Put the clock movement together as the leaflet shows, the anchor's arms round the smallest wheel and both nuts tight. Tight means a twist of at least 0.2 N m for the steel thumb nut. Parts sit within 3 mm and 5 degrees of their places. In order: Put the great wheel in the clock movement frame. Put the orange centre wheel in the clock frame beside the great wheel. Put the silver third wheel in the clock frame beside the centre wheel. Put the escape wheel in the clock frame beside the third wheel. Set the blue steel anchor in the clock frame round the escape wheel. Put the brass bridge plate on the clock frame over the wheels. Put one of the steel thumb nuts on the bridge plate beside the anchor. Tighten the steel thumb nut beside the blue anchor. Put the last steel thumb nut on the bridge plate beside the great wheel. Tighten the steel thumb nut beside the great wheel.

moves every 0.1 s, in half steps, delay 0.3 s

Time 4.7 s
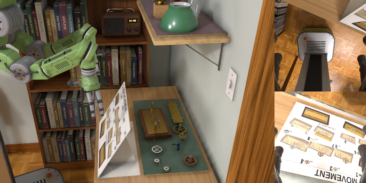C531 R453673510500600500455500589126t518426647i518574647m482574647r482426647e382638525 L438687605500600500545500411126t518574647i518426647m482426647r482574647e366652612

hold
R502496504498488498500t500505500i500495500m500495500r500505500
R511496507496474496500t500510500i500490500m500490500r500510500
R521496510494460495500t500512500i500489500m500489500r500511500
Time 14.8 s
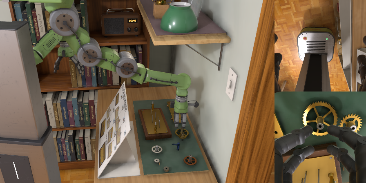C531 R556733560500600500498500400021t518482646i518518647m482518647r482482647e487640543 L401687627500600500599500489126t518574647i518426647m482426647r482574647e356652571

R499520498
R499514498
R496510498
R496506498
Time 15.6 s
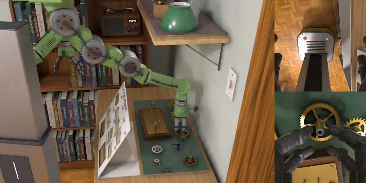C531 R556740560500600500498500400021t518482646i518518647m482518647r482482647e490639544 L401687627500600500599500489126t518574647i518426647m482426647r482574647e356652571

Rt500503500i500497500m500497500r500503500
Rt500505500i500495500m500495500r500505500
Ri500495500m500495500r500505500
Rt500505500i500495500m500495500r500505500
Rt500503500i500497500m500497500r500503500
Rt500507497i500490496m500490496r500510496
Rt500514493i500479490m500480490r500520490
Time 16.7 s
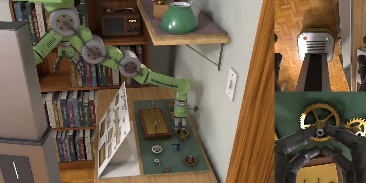C531 R556740560500600500498500400006t518489646i518511646m482506644r482494644e490639544 L401687627500600500599500489126t518574647i518426647m482426647r482574647e356652571

R496444498
R496422501
R485412509500504500500t500515493
R469414522500512500500i500477488m500483491r500517491
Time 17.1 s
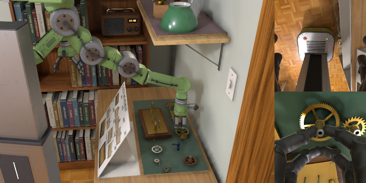C531 R556736560500600500498500400005t518490645i518511646m482505644r482495644e486640543 L401687627500600500599500489126t518574647i518426647m482426647r482574647e356652571

R446430542501520502500i500477489e449498509 Le501502502
R425450560500528503500i500478489m500484491r500516491
R411472572500534503500
R405488576500538503500t500514494i500479490m500485492r500515492
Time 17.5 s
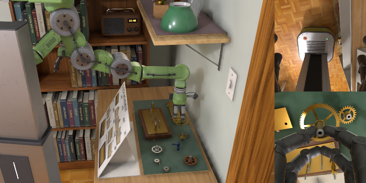C531 R552718564501600500492501400005t518490646i518511646m482505644r482495644e476641543 L401687627500600500599500489126t518574647i518426647m482426647r482574647e356652571

R403496578500538503500
R405500576500538503500
R419506565501532502500i500480490
R435512553501526502500t500513494i500480491m500486493r500514493
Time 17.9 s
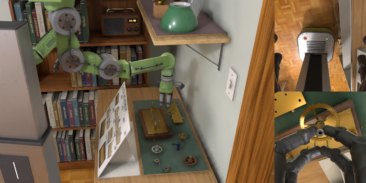C531 R534713579501600500467500405005t518489646i518511646m482505644r482495644e462645546 L401687627500600500599500489126t518574647i518426647m482426647r482574647e356652571

R456516534501518502500i500481491m500487493r500513493
R474520518501510502500t500512495m500488494r500512494
R488516507i500482492
R496508501
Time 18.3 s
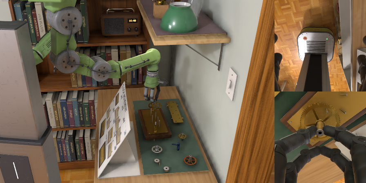C531 R518715592501600500448500415005t518489646i518511646m482505644r482495644e454648547 L401687627500600500599500489126t518574647i518426647m482426647r482574647e356652571

R496502498500500500500
Rt500511495i500483492m500489495r500511495
R499496498
Ri500484493m500490495r500510495
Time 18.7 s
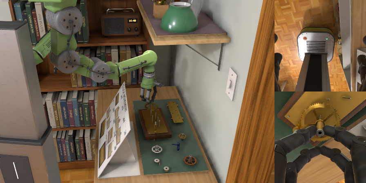C531 R516718594500600500445500416006t518489646i518511646m482505644r482495644e454649548 L401687627500600500599500489126t518574647i518426647m482426647r482574647e356652571

R499498498t500510495
R497502500
R498506501i500485493
R498508501i500484493
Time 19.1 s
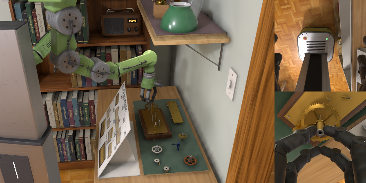C531 R516718594500600500445500416006t518489646i518511646m482506644r482494644e454649548 L401687627500600500599500489126t518574647i518426647m482426647r482574647e356652571

R497512500t500511495m500489495r500511495
R496520498i500483492m500489494r500511494
R499526498
R499532498
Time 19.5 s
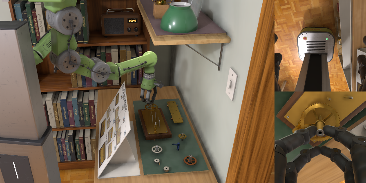C531 R516720594500600500445500416006t518489646i518511646m482506644r482494644e454649548 L401687627500600500599500489126t518574647i518426647m482426647r482574647e356652571

R499536498
R497534500
R496528498t500512494i500482491m500488494r500512494
R497518500
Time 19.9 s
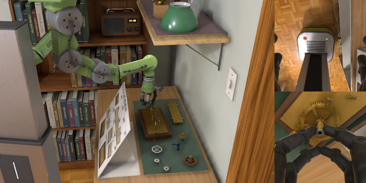C531 R516726594500600500445500416006t518489646i518511646m482506644r482494644e455651549 L401687627500600500599500489126t518574647i518426647m482426647r482574647e356652571

R497510500t500509496i500486494m500490496r500510496
Rt500503499i500495498m500497499r500503499
Rt500499500i500501500m500501500r500499500
Rt500498500i500501500m500501500r500499500
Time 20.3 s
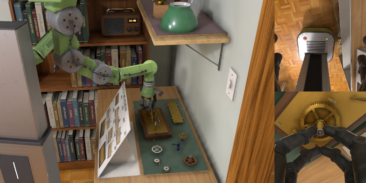C531 R516732594500600500445500416006t519490646i518511646m482506644r482494644e456652549 L401687627500600500599500489126t518574647i518426647m482426647r482574647e356652571

Rt500498500i500501500m500502500r500498500
Rt500497500i500502500m500502500r500498500
Rt500495500i500505500m500506500r500494500
Rm500508501r500492501
Rm500508502r500492502
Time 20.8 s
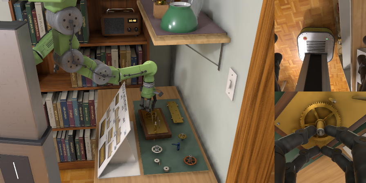C531 R516732594500600500445500416011t519487646i518514647m482508644r482492644e456652549 L401687627500600500599500489126t518574647i518426647m482426647r482574647e356652571

Rt500498501m500506502r500494502
hold
hold
R499486498m500501500r500499500
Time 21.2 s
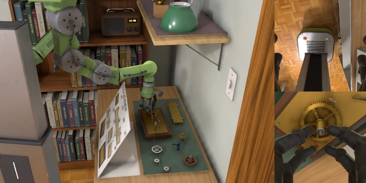C531 R516732594500600500445500416020t519482646i518518647m482516646r482484646e456652549 L401687627500600500599500489126t518574647i518426647m482426647r482574647e356652571

R499472498
R499452496m500501500
R501440489
R512442470
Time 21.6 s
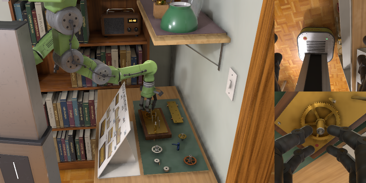C531 R516730594500600500445500416021t519481647i518519647m482518646r482482646e455652549 L401687627500600500599500489126t518574647i518426647m482426647r482574647e356652571

R524454446
R537470421
R546486403
R552496394
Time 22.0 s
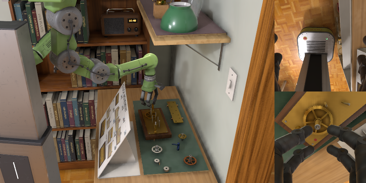C531 R519718588501600500445501416021t519481647i518519647m482518646r482482646e454650546 L401687627500600500599500489126t518574647i518426647m482426647r482574647e356652571

R551500390
R551500390
R551500390
R554500390
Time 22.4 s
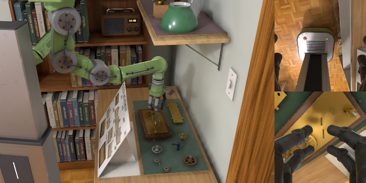C531 R530717567500600501445500416021t519481647i518519647m482518646r482482646e458649540 L401687627500600500599500489126t518574647i518426647m482426647r482574647e356652571

R554502390
R552502391
R551502390
R551500390
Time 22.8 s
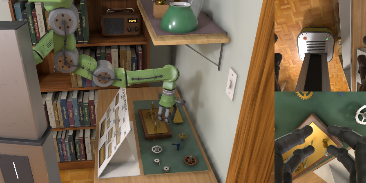C531 R542718544500600501445500416021t519481647i518519647m482518646r482482646e466647534 L401687627500600500599500489126t518574647i518426647m482426647r482574647e356652571

R551502392
R546514403
R539530417
R525546445
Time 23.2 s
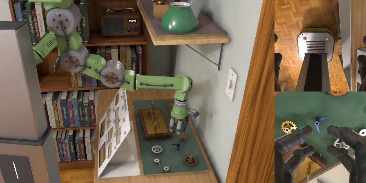C531 R553719521499600501446500416021t519481647i518519647m482518646r482482646e477642525 L401687627500600500599500489126t518574647i518426647m482426647r482574647e356652571

R514554469
R503546488
R500532497
R498518501
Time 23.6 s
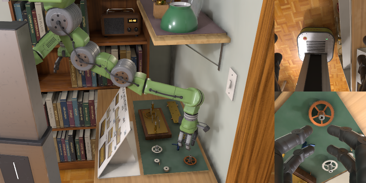C531 R559728508499600500446500416021t519481647i518519647m482518646r482482646e488638519 L401687627500600500599500489126t518574647i518426647m482426647r482574647e356652571

R498508501
hold
R496500501
hold
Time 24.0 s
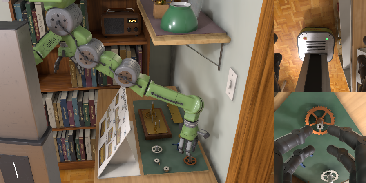C531 R560733507500600500445500416021t519481647i518519647m482518646r482482646e490638519 L401687627500600500599500489126t518574647i518426647m482426647r482574647e356652571

hold
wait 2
R496506498
R496514498
R496520498
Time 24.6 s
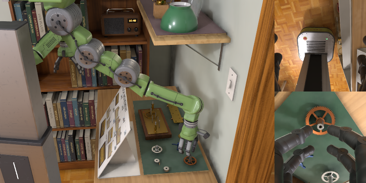C531 R560733507500600500445500416021t519481647i518519647m482518646r482482646e490639519 L401687627500600500599500489126t518574647i518426647m482426647r482574647e356652571

R496520498
R497516500
R497510500
R497504500
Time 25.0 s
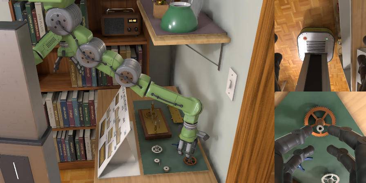C531 R559737507500600500445500416021t519481647i518519647m482518646r482482646e492638518 L401687627500600500599500489126t518574647i518426647m482426647r482574647e356652571

R496502498e497506500
Re497508500
hold
hold
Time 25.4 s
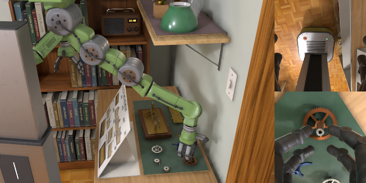C531 R560739507500600500445500416021t519481647i518519647m482518646r482482646e494637518 L401687627500600500599500489126t518574647i518426647m482426647r482574647e356652571

hold
hold
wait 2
R496496501
hold
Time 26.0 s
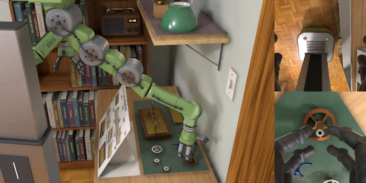C531 R559740507500600500445500416021t519481647i518519647m482518646r482482646e493638518 L401687627500600500599500489126t518574647i518426647m482426647r482574647e356652571

hold
R496496498
hold
Rt500506500i500495500m500495500r500504500
hold
Rt500506499i500495500r500504500
Rt500505500i500495500m500495500r500505500
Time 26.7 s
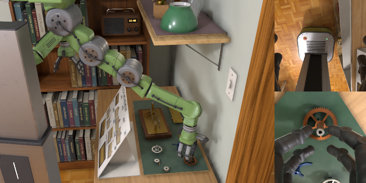C531 R559739507500600500445500416021t519481647i518519647m482518646r482482646e493638518 L401687627500600500599500489126t518574647i518426647m482426647r482574647e356652571

Ri500495500m500495500
Rt500503498i500495498m500495498r500504498
Rt500511494i500483492m500485493r500514493
Rt500516491i500476487m500480489r500521489
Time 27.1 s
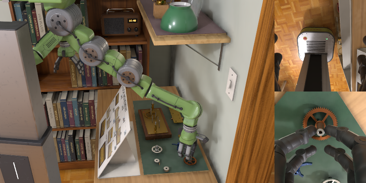C531 R559739507500600500445500416009t519488647i518513647m482513647r482487646e493638518 L401687627500600500599500489126t518574647i518426647m482426647r482574647e356652571

R497490500t500514493i500480490m500485492r500515492
R496478498t500515493i500479490m500485493r500515493
R496456498t500516493i500478489m500485492
R496432498r500516492
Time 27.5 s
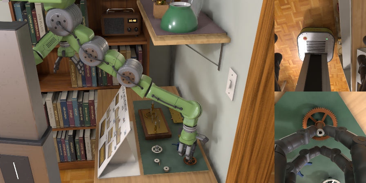C531 R559739507500600500445500416006t519490646i518511646m482505643r482494643e492639518 L401687627500600500599500489126t518574647i518426647m482426647r482574647e356652571

R493416508500504500500r500515492
R487412523500512500500
R480424546500524500500t500514493i500480490m500487493r500513493
R471442570501538502500t500513494i500481491m500488494r500512494e466504531
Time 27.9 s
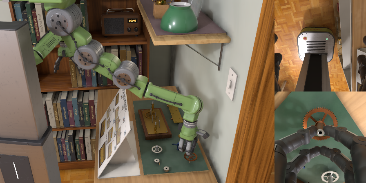C531 R559729507501600500445500416005t519490646i518511646m482505643r482494643e485641520 L401687627500600500599500489126t518574647i518426647m482426647r482574647e356652571

R465464585501548502500e465506537 Le500500500
R463480592501550502500i500482492m500489495r500511495
R461494593501550502500
R463496592501550502500t500512495
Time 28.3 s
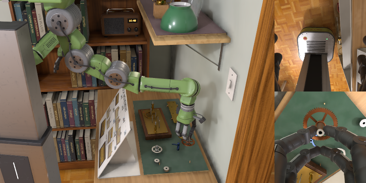C531 R555714519501600500429501430005t519490646i518511646m482505644r482494643e476643526 L401687627500600500599500489126t518574647i518426647m482426647r482574647e356652571

R465498588501550502500
R465498588501550502500i500483492m500490495r500510495
R463500587501550502500
R463498587503550500500t500511495i500484493m500491496r500509496
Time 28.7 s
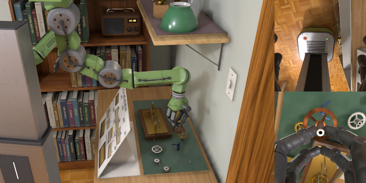C531 R547713539501600499408501460006t519490646i518511646m482505644r482494644e469647533 L401687627500600500599500489126t518574647i518426647m482426647r482574647e356652571

R463498587503550500500
R465498585501550502500i500485493m500492496
R464498584501552502500t500510495i500485494r500508496
R464498584500552500500
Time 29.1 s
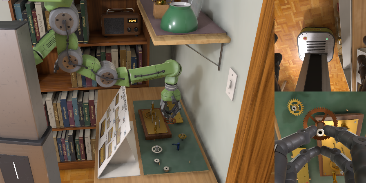C531 R540713558501600500400501497006t519490646i518511646m482505644r482494644e464650539 L401687627500600500599500489126t518574647i518426647m482426647r482574647e356652571

R465502578502548499500
R470506569502542499500
R475512552501532502500t500511495i500484493m500491496r500509496
R485516532501520502500
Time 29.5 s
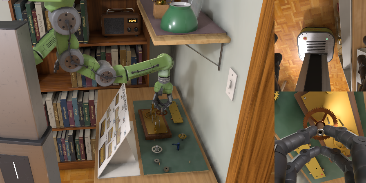C531 R532713576500600499406501533006t519490646i518512646m482505644r482494644e461651545 L401687627500600500599500489126t518574647i518426647m482426647r482574647e356652571

R491516515503512500500
R495512504
hold
hold
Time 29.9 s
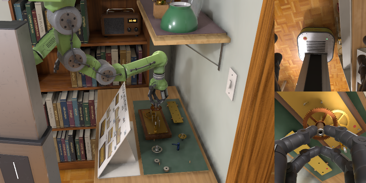C531 R528717586500600499415500552006t519490646i518512646m482505644r482494644e461652548 L401687627500600500599500489126t518574647i518426647m482426647r482574647e356652571

R496498498
hold
hold
hold
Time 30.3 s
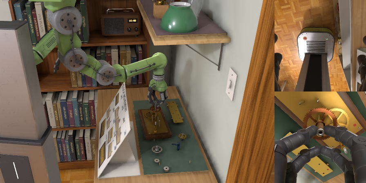C531 R528718587500600500415500553006t519490646i518512646m482505644r482494644e461652548 L401687627500600500599500489126t518574647i518426647m482426647r482574647e356652571

hold
R500498497
hold
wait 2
R500500497
